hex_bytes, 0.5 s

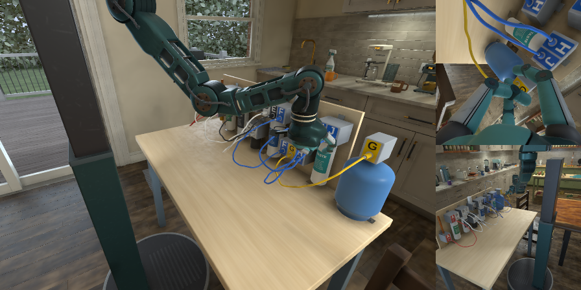R 302 316 565, 59 72 37, 62 -69 37, 27, tips 0 29 107, 16 9 152, -16 9 152. Base. Camera 579, 0 46 89, 100 0 0

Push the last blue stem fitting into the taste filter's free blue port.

6C95326BA7F37F47EED19800800800800800800800800800800800800
